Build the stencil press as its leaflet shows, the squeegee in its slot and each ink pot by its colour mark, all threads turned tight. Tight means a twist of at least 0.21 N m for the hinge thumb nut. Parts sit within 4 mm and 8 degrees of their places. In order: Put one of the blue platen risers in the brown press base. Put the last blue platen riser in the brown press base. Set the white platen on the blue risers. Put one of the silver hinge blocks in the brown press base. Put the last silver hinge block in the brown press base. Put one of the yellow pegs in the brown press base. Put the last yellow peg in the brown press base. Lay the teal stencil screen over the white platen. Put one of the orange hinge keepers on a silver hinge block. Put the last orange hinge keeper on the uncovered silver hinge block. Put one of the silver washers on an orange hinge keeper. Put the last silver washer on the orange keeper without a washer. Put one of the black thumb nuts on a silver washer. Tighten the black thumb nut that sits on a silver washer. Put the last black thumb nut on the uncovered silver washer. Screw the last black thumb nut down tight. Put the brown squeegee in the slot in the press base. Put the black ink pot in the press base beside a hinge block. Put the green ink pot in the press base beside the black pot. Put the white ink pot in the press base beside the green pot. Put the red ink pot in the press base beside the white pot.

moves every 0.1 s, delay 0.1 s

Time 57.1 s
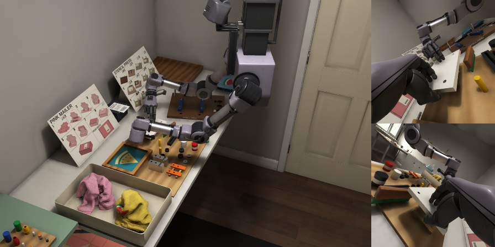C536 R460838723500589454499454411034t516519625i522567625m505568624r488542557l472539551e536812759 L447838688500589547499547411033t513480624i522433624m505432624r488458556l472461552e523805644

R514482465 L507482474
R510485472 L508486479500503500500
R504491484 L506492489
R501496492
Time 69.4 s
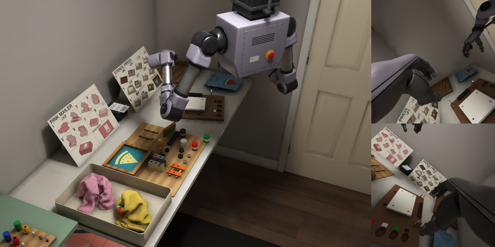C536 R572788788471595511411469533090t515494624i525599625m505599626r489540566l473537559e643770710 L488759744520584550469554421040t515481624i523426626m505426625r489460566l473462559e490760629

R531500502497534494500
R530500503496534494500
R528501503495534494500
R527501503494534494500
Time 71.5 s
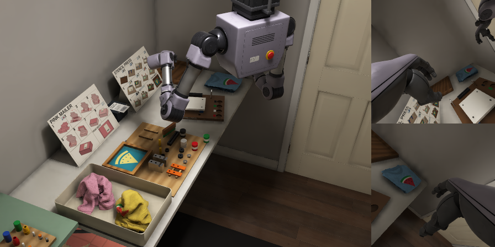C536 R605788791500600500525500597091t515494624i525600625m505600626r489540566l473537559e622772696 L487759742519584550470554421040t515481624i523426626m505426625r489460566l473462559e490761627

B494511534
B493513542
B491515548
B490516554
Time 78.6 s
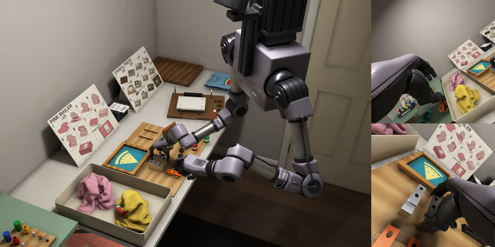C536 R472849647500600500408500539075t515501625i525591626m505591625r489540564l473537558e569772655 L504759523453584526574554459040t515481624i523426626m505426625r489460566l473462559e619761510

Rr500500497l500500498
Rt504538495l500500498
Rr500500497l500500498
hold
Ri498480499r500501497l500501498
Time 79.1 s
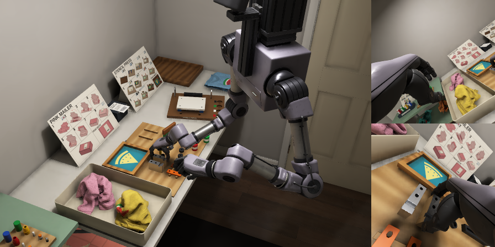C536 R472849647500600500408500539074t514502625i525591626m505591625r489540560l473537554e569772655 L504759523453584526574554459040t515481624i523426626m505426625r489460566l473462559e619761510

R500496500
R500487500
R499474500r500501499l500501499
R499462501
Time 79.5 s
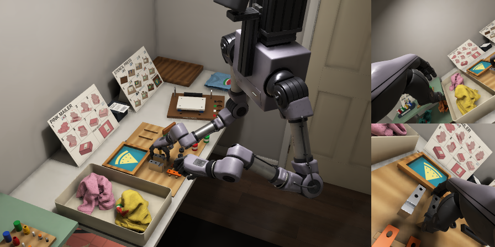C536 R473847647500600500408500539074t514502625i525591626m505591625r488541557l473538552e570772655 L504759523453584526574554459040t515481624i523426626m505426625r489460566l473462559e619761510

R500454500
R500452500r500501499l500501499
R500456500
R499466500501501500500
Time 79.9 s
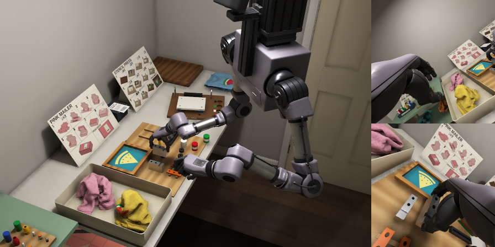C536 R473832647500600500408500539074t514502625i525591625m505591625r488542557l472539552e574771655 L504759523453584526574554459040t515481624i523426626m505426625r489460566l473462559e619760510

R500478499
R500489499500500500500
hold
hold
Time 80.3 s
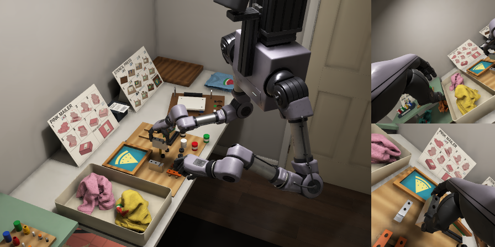C536 R473819647500600500408500540074t514503625i525591625m505591625r488543556l472540551e575771654 L504759523453584526574554459040t515481624i523426626m505426625r489460566l473462559e619761510

hold
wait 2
Rt505538495 B497496500
B492490500
R500499502 B486482500
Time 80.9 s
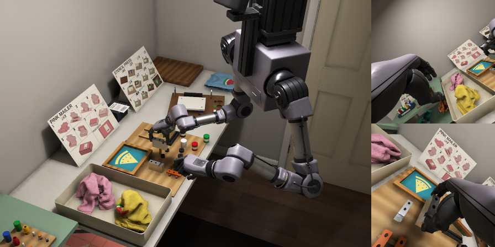C536 R473820647500600500408500539074t515502625i525591625m505591625r488543556l472540551e575771655 L504759523453584526574554459040t515481624i523426626m505426625r489460566l473462559e619761510

B480475500
B474469500
B469463500
B465457500
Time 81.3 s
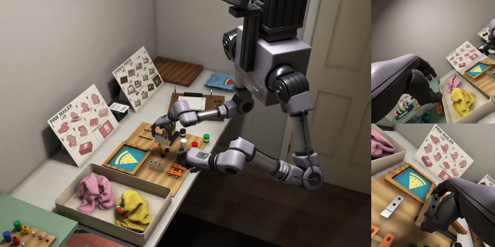C536 R476819659500600500408500539074t516503625i525591625m505591625r488543556l472540551e579771666 L508759535453584526574554459040t515481624i523426626m505426625r489460566l473462559e622760521

B462453501
B458448501
Rt502538495 B455445500
B454443500
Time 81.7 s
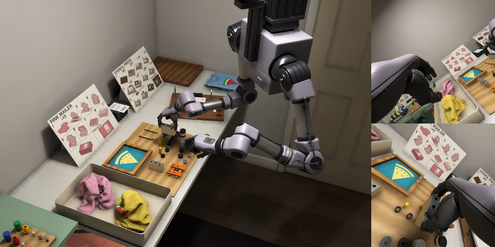C536 R484820682500600500408500539074t516503625i525591625m505591625r488543556l472540551e586771690 L515759558453584526574554459040t515481624i523426626m505426625r489460566l473462559e630760545

B453442500
B454443501
B454444501
B456446500
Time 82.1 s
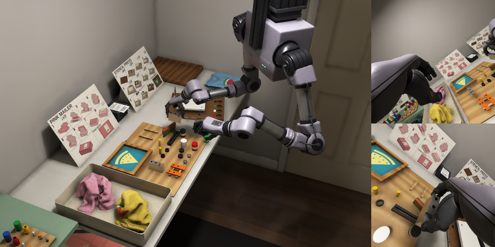C536 R493820711500600500408500539074t515503625i525591625m505591625r488543556l472540551e595771719 L525759587453584526574554459040t515481624i523426626m505426625r489460566l473462559e639761574

B458449500
B461453500
B465457501
B471464500
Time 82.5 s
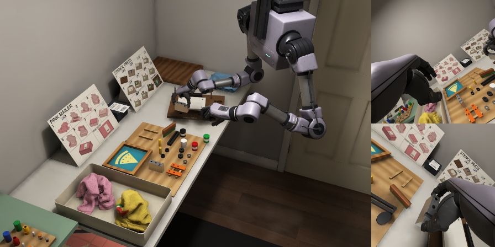C536 R500819734500600500408500539074t515503625i525591625m505591625r488543556l472540551e604771745 L532759610453584525574554459040t515481624i523426626m505426625r489460566l473462559e648761600

B475469500
B480476500
B486483500
B493491500
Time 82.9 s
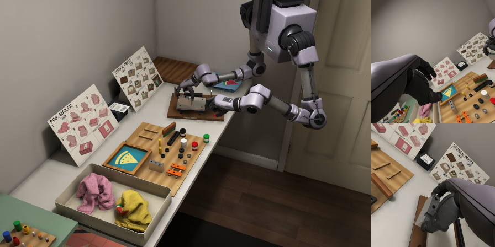C536 R507820754500600500408500539074t515503625i525591625m505591625r488543556l472540551e609771761 L539759629453584526574554460040t515481624i523426626m505426625r489460566l473462559e653761616

hold
hold
hold
hold
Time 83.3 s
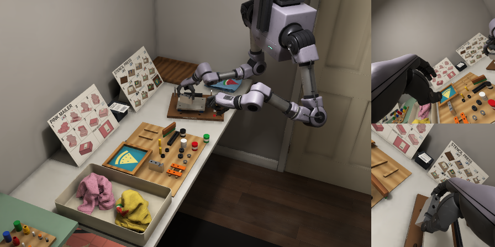C536 R507820756500600500408500539074t515503625i525591625m505591625r488543556l472540551e610771764 L539759632453584525574554460040t515481624i523426626m505426625r489460566l473462559e654761619

hold
R507500509500506500500
R515500519500513500500
R524501530500521500500
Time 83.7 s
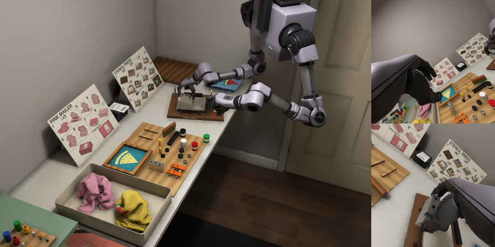C536 R509820758500600500410500544074t515503625i525591625m505591625r488543556l472540551e611771764 L539759632453584525574554460040t515481624i523426626m505426625r489460566l473462559e654761619

R529501536500526500500
R534503542500530500500
R537503546500532500500
R537502547500533499500
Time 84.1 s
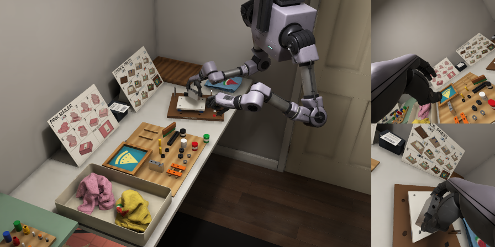C536 R522821774499600499433500574074t515503625i525591625m505591625r488543556l472540551e618768772 L539759632453584526574554460040t515481624i523426626m505426625r489460566l473462559e654760619

R538502547500533499500
R538502547501533499500
R537503546501533499500
R534502543501531499500
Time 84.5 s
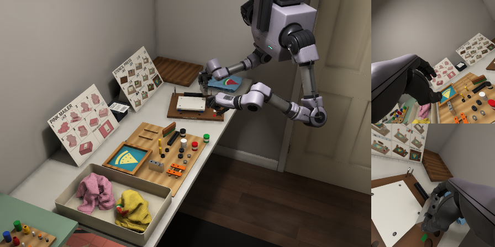C536 R537822793499600499473500596074t515503625i525591625m505591625r488543556l472540551e623763787 L539759632453584526574554460040t515481624i523426626m505426625r489460566l473462559e654760619

R531502540500528499500
R524506530500520499500
R515509519500512499500
R507507508
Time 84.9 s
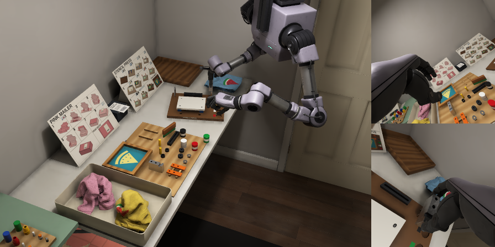C536 R548824807499600499508501600074t515503625i525591625m505591625r488543556l472540551e623756803 L539759632453584526574554460040t515481624i523426626m505426625r489460566l473462559e654760619

R502502503
hold
hold
hold
R500501500501500500500
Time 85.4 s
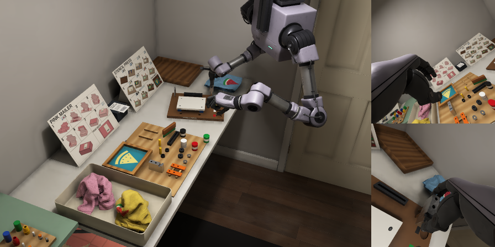C536 R549825809500600499510501600074t515503625i525591625m505591625r488543556l472540551e623755805 L539759632453584525574554460040t515481624i523426626m505426625r489460566l473462559e654761619

R500503500
R500504500
R499505500
R500505500
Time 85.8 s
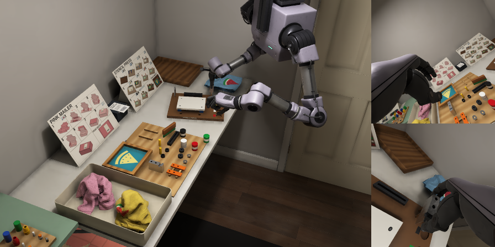C536 R549827809500600500510500600074t515503625i525591625m505591625r488543556l472540551e623756804 L539759632453584525574554460040t515481624i523426626m505426625r489460566l473462559e654761619

R500505500
R500505501
R500506500
R500505500
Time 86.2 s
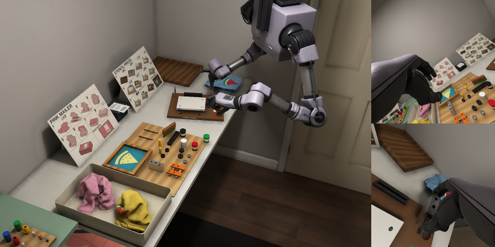C536 R549829809500600500510500600074t515503625i525591625m505591625r488543556l472540551e623757802 L539759632453584525574554460040t515481624i523426626m505426625r489460566l473462559e654761619

R500505500
R500505500
R500505500
R500505500
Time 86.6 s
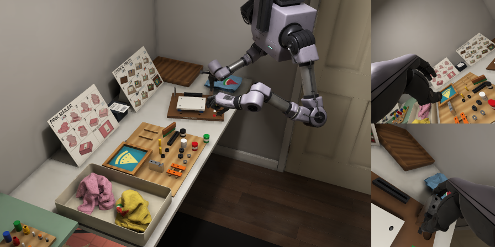C536 R549831809500600500510500600074t515503625i525591625m505591625r488543556l472540551e623758801 L539759632453584525574554460040t515481624i523426626m505426625r489460566l473462559e654761619

R500505500
R500506500
R500506500
R500505500
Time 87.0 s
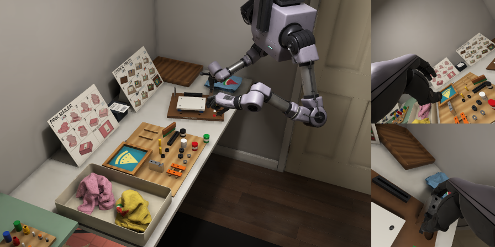C536 R549834809500600500510500600074t515503625i525591625m505591625r488543556l472540551e622758800 L539759632453584525574554460040t515481624i523426626m505426625r489460566l473462559e654761619

R500505500
R500505500
R500505500
R500505500
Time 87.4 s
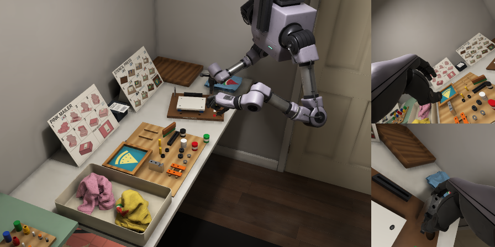C536 R549836809500600500510500600074t515503625i525591625m505591625r488543556l472540551e622759798 L539759632453584525574554460040t515481624i523426626m505426625r489460566l473462559e654761619

R500505500
R500505501
R500505501
R500505500
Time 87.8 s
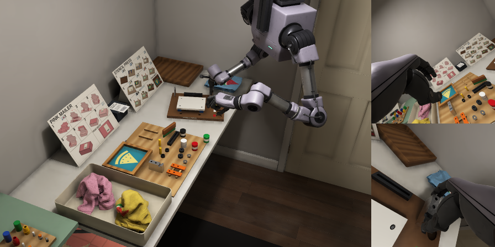C536 R549839809500600500510500600074t515503625i525591625m505591625r488543556l472540551e621760797 L539759632453584525574554460040t515481624i523426626m505426625r489460566l473462559e654761619

R500506500
R500505500500499500500
R500505500
R501505500
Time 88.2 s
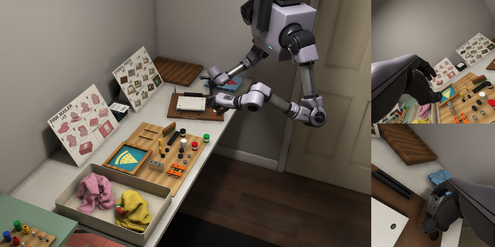C536 R549841809500600500509500600074t515503625i525591625m505591625r488543556l472540551e621761796 L539759632453584525574554460040t515481624i523426626m505426625r489460566l473462559e654761619

R501506500
R500505500
R500505500
R500505500
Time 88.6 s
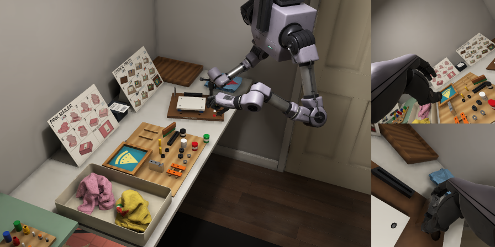C536 R549844809500600500509500600074t515503625i525591625m505591625r488543556l472540551e621761795 L539759632453584525574554460040t515481624i523426626m505426625r489460566l473462559e654761619

R500505500
R500503500
hold
R501501500
hold
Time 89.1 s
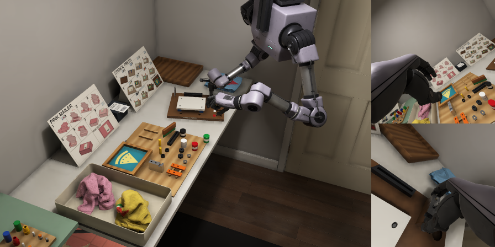C536 R549846809500600500509500600074t515503625i525591625m505591625r488543556l472540551e620762794 L539759632453584526574554460040t515481624i523426626m505426625r489460566l473462559e654761619

R500499500
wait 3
R500500500t503532497i499483500m499485499
Rt501513500i500493500m500494500
Rt500499500i500501500m500501500
hold
hold
Rt500500501i500501500m500501500
Rt500499500i500502500m500502500
Rt500495500i500505500m500505500r500499502l500499502
Rm500504500r500499505l500499504
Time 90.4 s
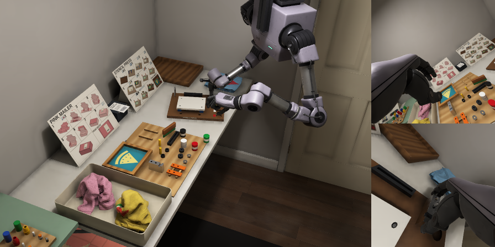C536 R549846809500600500509500600079t514500625i525594625m505594625r488543556l472540551e620762794 L539759632453584526574554460040t515481624i523426626m505426625r489460566l473462559e654761619

Rt501497500i500502500r500497506l501498505
Rr500498506l500498505
Rr500499505l500499504
Rl500500503
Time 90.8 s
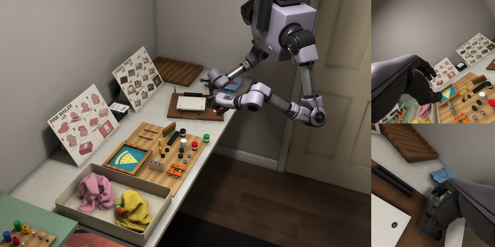C536 R549846809500600500509500600088t515495625i525598625m505598625r489540561l473538555e620762794 L539759632453584526574554460040t515481624i523426626m505426625r489460566l473462559e654761619

Rr500500502
hold
hold
R500492500
R500482500
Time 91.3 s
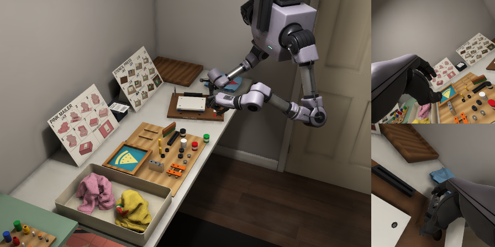C536 R549846809500600500509500600088t515495625i525598625m505598625r489540566l473538559e620762794 L539759632453584526574554460040t515481624i523426626m505426625r489460566l473462559e654761619

R500472500
R500466500i500499500m500499500
R500467500t500504500i500495500m500496500
R500474500t500507500i499492500m500492500
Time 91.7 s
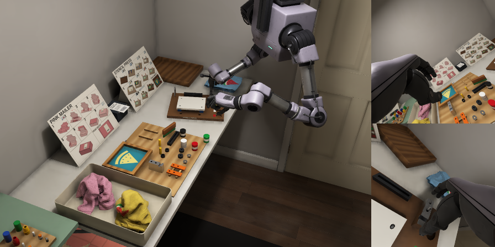C536 R549835808500600500509500600088t515495625i525598625m505598625r489540566l473538559e622759799 L539759632453584526574554460040t515481624i523426626m505426625r489460566l473462559e654760619

R500485500t500510500i499490500m500490500
R500494500t500510500i499490500m500489500
R500499500t500510500i499490500m500489500
Rt500510500i499489500m500489500
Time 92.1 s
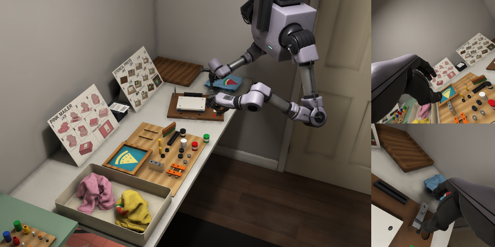C536 R549828809500600500509500600066t515505625i524586625m505587625r489540566l473538559e623756803 L539759632453584526574554460040t515481624i523426626m505426625r489460566l473462559e654761619

Rt500510500i499489500m500489500
Rt500509500i500495500m500495500 B501501501
Rt500499500i500499500m500499500 B507506507
Rt500508498i500494499m500494498r500500499l500500499 B518514519
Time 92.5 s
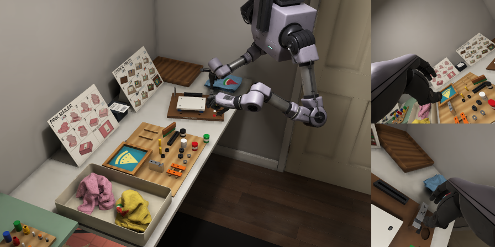C536 R549828808500600500509500600044t515516625i523574625m505575626r489540566l473538559e623756802 L539759632453584526574554460040t515481624i523426626m505426625r489460566l473462559e654761619

Rt500501500i500498500m500498500r500500501l500500501 B530524532
Rt500501500 B539532541
Rt501512498i500495499m500495499r500500499l500500499 B545538547
Rt500501500i500501500m500501500r500501500l500500499 B548541551
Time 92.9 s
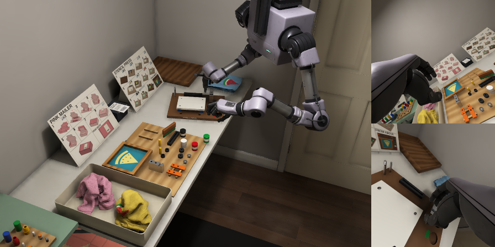C536 R536828791500600500501500600037t515520624i523572625m505572625r489540566l473538560e610756790 L539759614451584522577554466040t515481624i523426626m505426625r489460566l473462559e655761610

Rl500499500 B545539549
Rt499495501m500503501r500500501l500500501 B541534544
B533527535
B522518523
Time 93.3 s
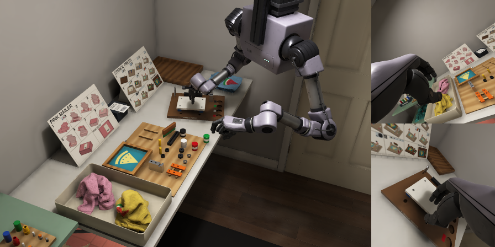C536 R515828755500600500487500599035t515522624i523572625m505572625r489540566l473537559e588756766 L543759581448584515581554477040t515481624i523426626m505426625r489460566l473462559e658760593

B510509511
hold
hold
hold
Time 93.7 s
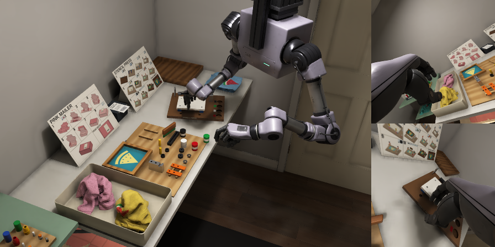C536 R509828744500600500483500599036t515522624i523572625m505572625r489540566l473538560e582757757 L545759571448584513582554480040t515481624i523426626m505426625r489460566l473462559e659760588

hold
hold
R496501491500494500500
R492502479500486500500
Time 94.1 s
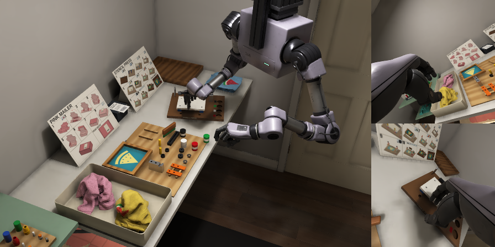C536 R510828744500600500483500599036t515522624i523572625m505572625r489540566l473538560e583756758 L545759571448584513582554480040t515481624i523426626m505426625r489460566l473462559e659761588

R488504466500478500500
R485505460500473500500
R482505455500470500500
R480505452500467501500
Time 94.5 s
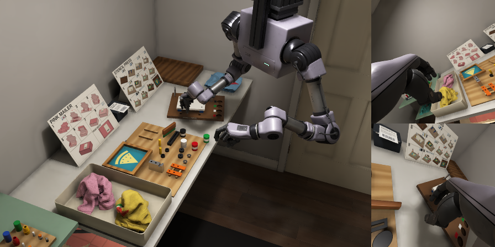C536 R505829732500600500456500590036t515522624i523573625m505572625r489540566l473538560e586761747 L545759571448584512582554480040t515481624i523426626m505426625r489460566l473462559e659761588

R479505449499466501500
R480506449499465500500
R480505450499466500500
R480505449499465501500
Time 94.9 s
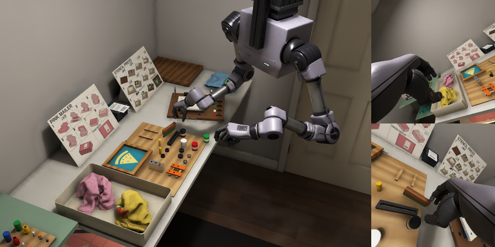C536 R498831715500600500424500565036t515522624i523573625m505572625r489540566l473538560e587766735 L545759571448584512582554480040t515481624i523426626m505426625r489460566l473462559e659761588

R480506449499465501500
R480506449499465500500
R479505449499465500500
R479505449499465500500
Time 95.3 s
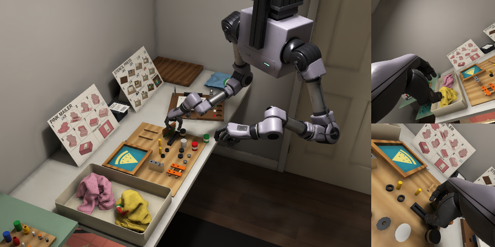C536 R489834691500600501401500516036t515522624i523573625m505572625r489540566l473538560e584769725 L545759571448584512582554480040t515481624i523426626m505426625r489460566l473462559e659761588

R479505450499465500500
R479505449499465500500
R480505449499466500500
R480505449499466500500
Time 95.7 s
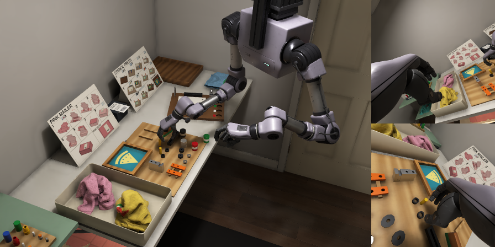C536 R481836671500600501406500467036t515522624i523573625m505572625r489540566l473538560e574772715 L545759571448584512582554480040t515481624i523426626m505426625r489460566l473462559e659761588

R480505450499466500500
R479505451499466500500
R481505453499468499500
R483505458499471499500
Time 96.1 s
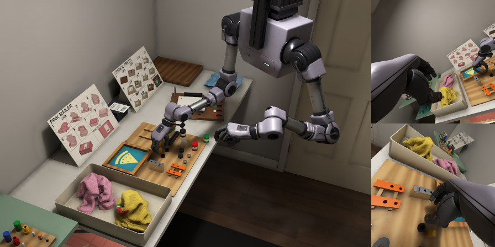C536 R473839650499600501432500427036t515522624i523573625m505572625r489540566l473538560e558772704 L545759571448584512582554480040t515481624i523426626m505426625r489460566l473462559e659761588

R487507469499478500500
R492509480500485500500
R497507491500493500500
hold
